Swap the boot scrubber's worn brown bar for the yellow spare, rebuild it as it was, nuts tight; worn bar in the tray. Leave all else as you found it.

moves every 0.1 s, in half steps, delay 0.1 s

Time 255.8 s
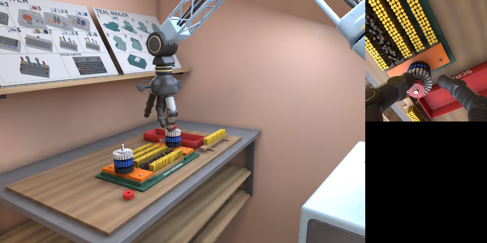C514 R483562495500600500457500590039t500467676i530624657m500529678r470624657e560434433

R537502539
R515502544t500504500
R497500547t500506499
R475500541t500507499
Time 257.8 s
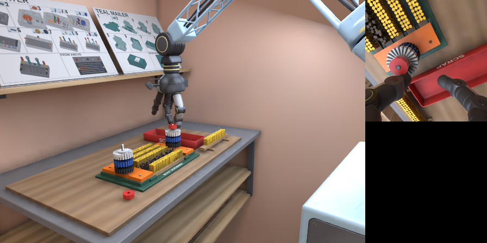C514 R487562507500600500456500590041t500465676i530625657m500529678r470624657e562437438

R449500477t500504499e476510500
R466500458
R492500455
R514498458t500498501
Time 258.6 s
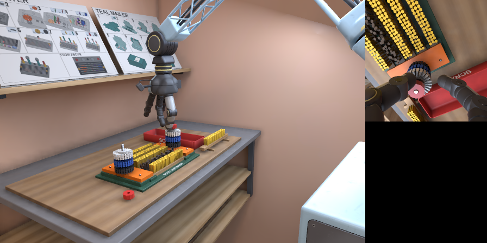C514 R483561495500600500457500590037t500469676i530625657m500529678r470624657e560433433

R538502541
R514502546t500503500
R495500546t500505499
R473500541t500507499
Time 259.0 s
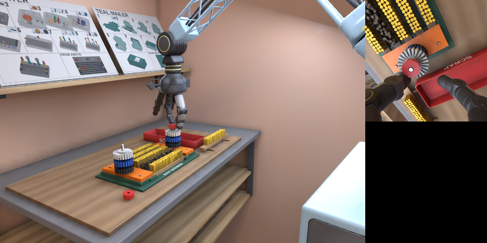C514 R490561504500600500457500590043t500462677i530625657m500529678r470624657e564435436

R457500527t500508498
R446500502t500507499
R448500479t500504499e476510500
R467500461
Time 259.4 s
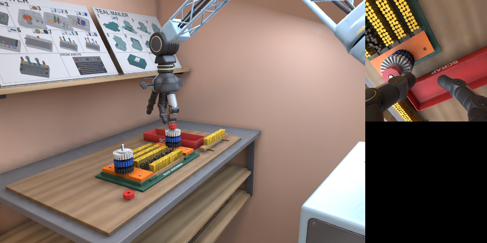C514 R481561506500600500456500590034t500472675i530625657m500529678r470624657e559439438

R492500455t500499500
R514498458t500497501
R531500466t500494502
R544500485t500492502
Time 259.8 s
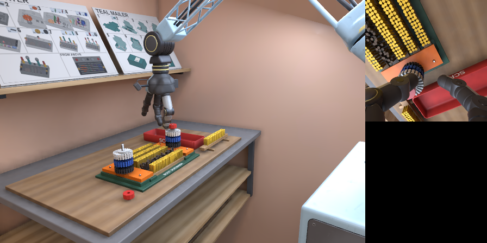C514 R480561496499600500456500590031t500475674i530625657m500529678r470624657e559434434

R553500504t500491502
R551500527t500495501
R537502541
R514502546t500503499
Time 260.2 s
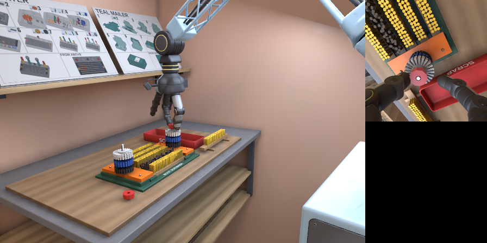C514 R489561498500600500457500590043t500463677i530625657m500529678r470624657e563432433

R495500546t500505499
R473500541t500507499
R457500527t500508499
R446500502t500508498e475522513
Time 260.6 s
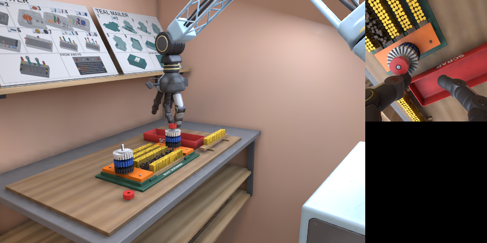C514 R486561508500600500456500590038t500467676i530625657m500529678r470624657e561438438

R449500477
R467500461
R489500456
R514500458t500497501
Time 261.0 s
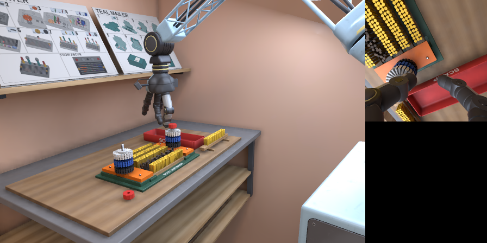C514 R478561502500600500456500590033t500473674i530625657m500529678r470624657e558439437

R533502466
R544500485t500493502
R547502497t500493502
R538502499t500497501
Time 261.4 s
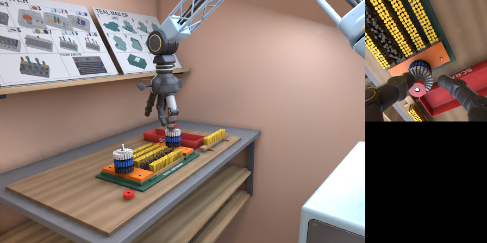C514 R485561495500600500457500590040t500466676i530625657m500529678r470624657e562432432

R521504492
R504500491t500501500
Rt500502500
R500500500
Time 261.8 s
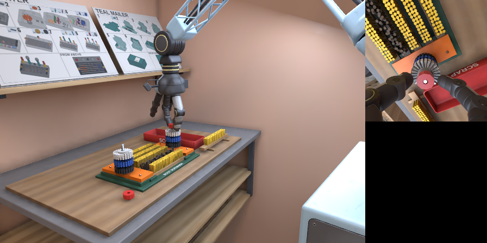C514 R488561494500600500457500590039t500467676i530625657m500529678r470624657e563431431

hold
Rt500503500m500498500
R499498502500498500500t500506500m500495500
R501498503500494500500t500506500m500495500
R502498501500490500500t500506500m500495500
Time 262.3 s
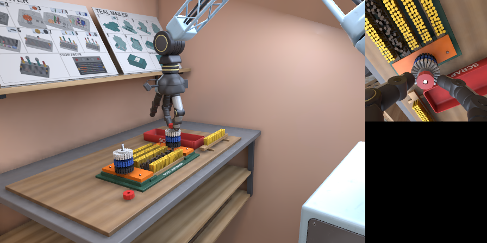C514 R488561494500600500456500590032t500471676i530625657m500526678r470624657e564431431

R500500500500484500500t500501500m500495500
R500500500500470500500m500495500
R500500500500452500500m500495500
R500498500500432500500t500505498i500499501m500496498e527512523
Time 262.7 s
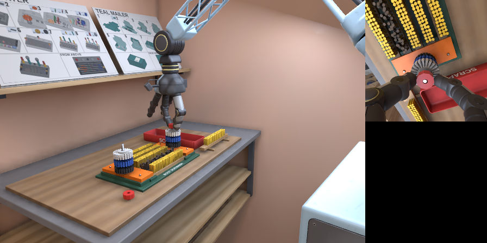C514 R488561494500600500440500580026t500472677i530625657m500522678r470624657e565431433

R500498500498414499500t500510497i500494505m500490496r500494505
R502498501498408499500t500514495i500493506m500484493r500493506
R498496499497408501500t500513496i500493506m500483494r500492506
R498496499499432502500i500492506r500492506
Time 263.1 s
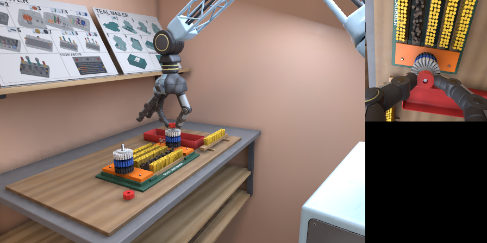C514 R488560494500600500404500529022t500475676i530620661m500521678r470619661e572435439

R500498500500468500500i500492506r500492506
Ri500492506r500492505
R500500500i500492505r500492505
Ri500492505m500483493r500492505
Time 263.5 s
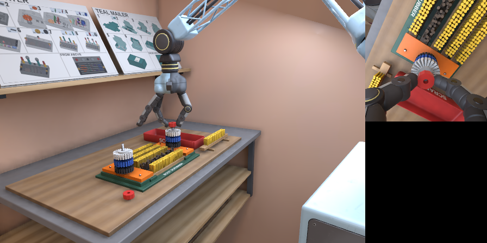C514 R488560494500600500400500506022t500475676i530612667m500521678r470611667e573435439

Ri500494504r500492505
R500496500i500494503r500492504
R500478500i500496502r500492504
R500456500
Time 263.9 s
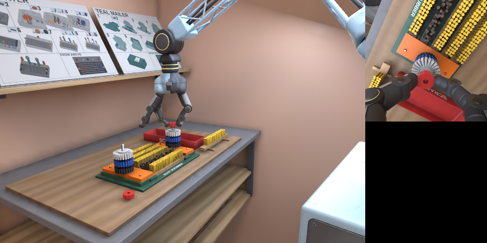C514 R488560494500600500400500507022t500475676i530603673m500521678r470601673e573435439

R500432500i500497501r500496502e515478481
R498420495e517474477
R494430480500502500500i500496501
R487452461500504500500i500496502
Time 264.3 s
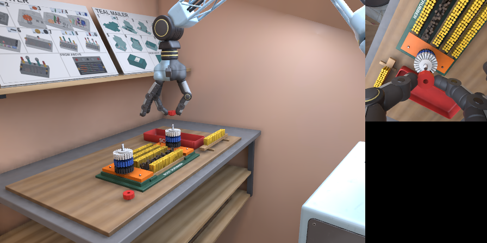C514 R488547494500600500400500507022t500476676i530598675m500521678r470595676e576430435

R477484435500504500500
R470510414498506499500
R468526405498508499500
R467528402500508500500
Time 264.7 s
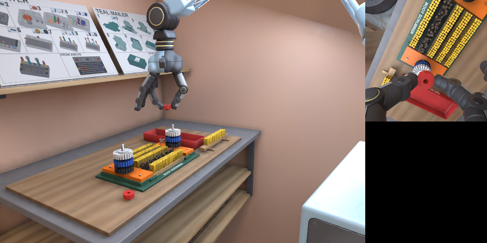C514 R483543478500600500401500511022t500476676i530595677m500521678r470595676e573424426

R468528400500506500500
R466526399500506500500e477488472
R466528399500508500500e476492476
R466530399499508502500
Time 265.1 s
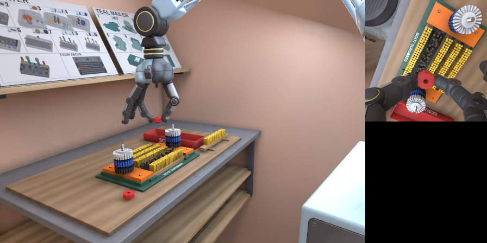C514 R476548460500600500401500516022t500476676i530594677m500521678r470595676e569421421

R466528399499506502500
R466528399498506499500
R467528402498508499500
R465528401499508502500
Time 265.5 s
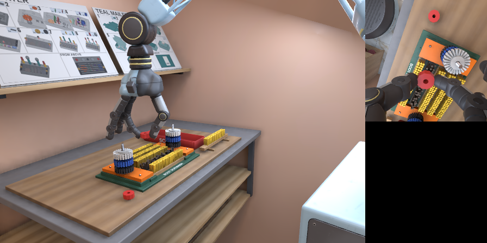C514 R468555435500600500402500522022t500476676i530594677m500521678r470595676e559420413

R468528400499506502500
R467528402500506500500
R469536412500506500500e456510485
R474544425500506500500
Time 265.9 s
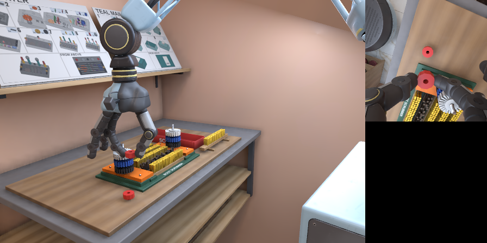C514 R462561416500600500404500527022t500476676i530594677m500521678r470595676e552420408

R482550443
R486554459499502502500
R493552473499502502500
R498548486
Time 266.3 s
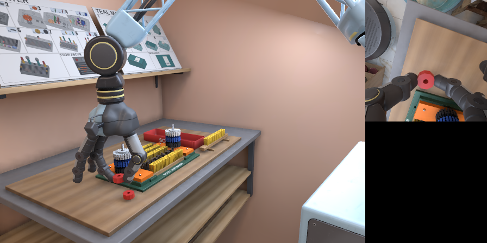C514 R458573402500600500405500530022t500476676i530594677m500521678r470595676e541425407

R497544492
R499540497
R501538498
R503532499
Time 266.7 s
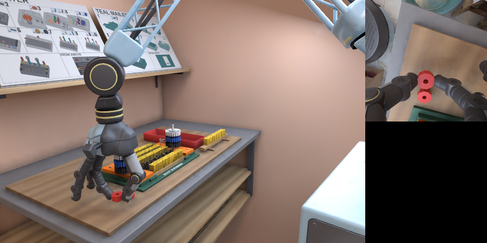C514 R457582401500600500405500530022t500476676i530594677m500521678r470595676e536428408

R500518500
R500506500
hold
hold
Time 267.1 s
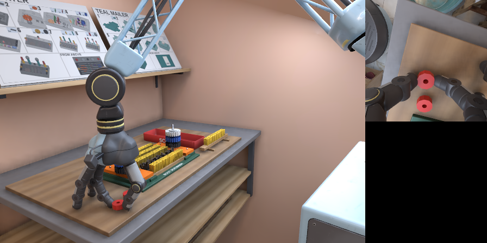C514 R457586401500600500405500530022t500476676i530594677m500521678r470595676e534430409

Rt500508498m500487496
R500500500500502500500t500502499m500496499
R500500500500500500500t500499500m500501500
hold
Rt500499500m500501500
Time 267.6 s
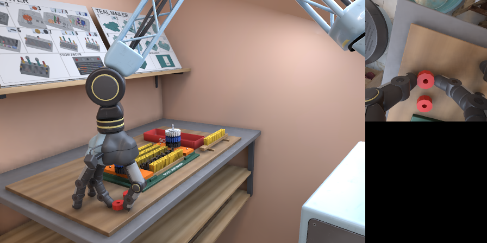C514 R457586401500600500405500530025t500474676i530594677m500523678r470595676e534430408

Rm500501500
Rt500497500m500503500
R500496500t500492500i500511494m500509500r500511494
R502472501t500487500i500517491m500514500r500519489
R500444504t500487500i500519489m500513500r500520488e537476497
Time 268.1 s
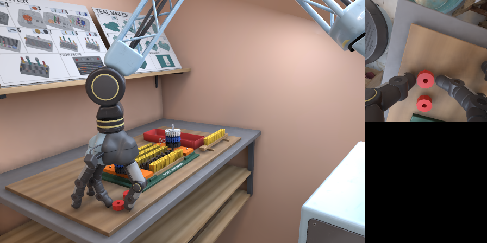C514 R457585401500600500405500530035t500469676i530600674m500528678r470600673e534430408

R499420517500504500500t500488500i500516489m500511500r500518488e549470498
R497412536500508500500t500489500i500513490m500510500r500511492
R494420561500512500500t500489500i500510492m500510500r500507494
R494436581500514500500t500490500i500506495m500510500r500504496
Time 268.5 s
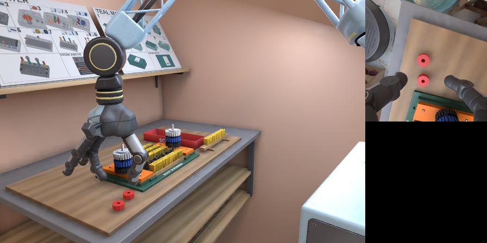C514 R457568406499600500406499534064t500455676i530620661m500542678r470621660e543424407

R494452596500518500500
R494462600500520500500i500501499
R493468600500518500500
R493470598500518500500
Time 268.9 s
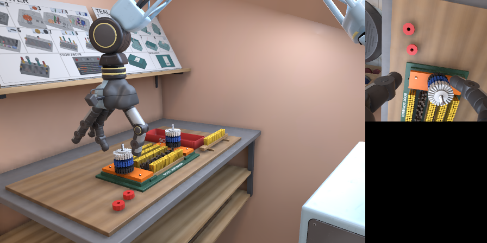C514 R455557429499600500412499547079t500447676i530624657m500550678r470624657e550423412

R494474583500514500500
R496478562502512501500
R497488531
hold
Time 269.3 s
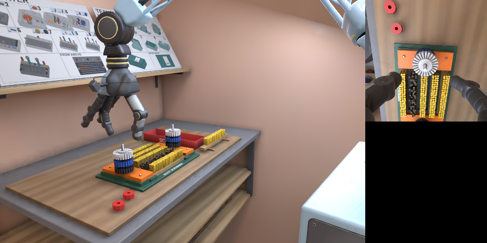C514 R454553442499600500416499555080t500447676i530624657m500551678r470624657e551424415

R500500500
hold
hold
Rt500489501i500499500m500511501r500500501
Rt500466498i500498501m500533498r500498502
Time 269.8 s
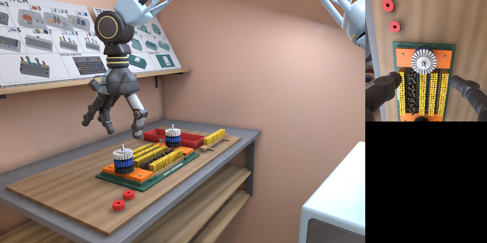C514 R454553443499600501416499555080t500447676i530624657m500551678r470624657e551424415

Rt500447488i500496502m500548491r500495503
Rt500446481i500496502m500552483r500496502
Rt500462481m500537483r500497501
Rt500479487m500521488
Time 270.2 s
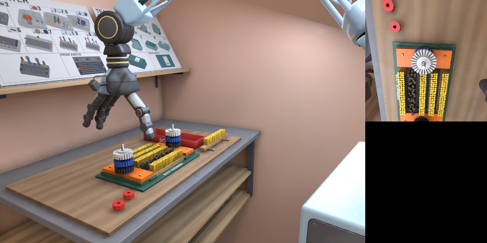C514 R454553443499600501416499555152t500390663i530619660m500610665r470619660e551424415

Rm500508495
hold
Rt500498498
Rt500498498
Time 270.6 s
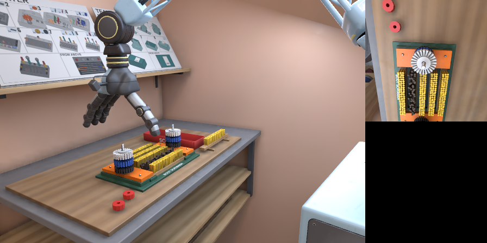C514 R454553443499600501416499555152t500381657i530619660m500618660r470619660e551424415

R500502500t500502502i500498501m500498501r500498501
R500520500t500506505i500494503m500494503r500494503e496510514
R503544499t500509508i500491505m500491505r500491505
R502562501t500511509i500490507m500490507r500490507
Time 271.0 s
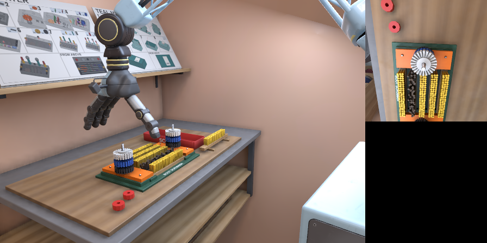C514 R454557443499600501416499555152t500385660i530613663m500613663r470613663e549426417

R502566501t500512509i500489508m500489508r500489508
R503568499t500512509i500489508m500488509r500489508
R503564499t500510507m500489508
R503554499t500504503i500494504m500495503r500494504
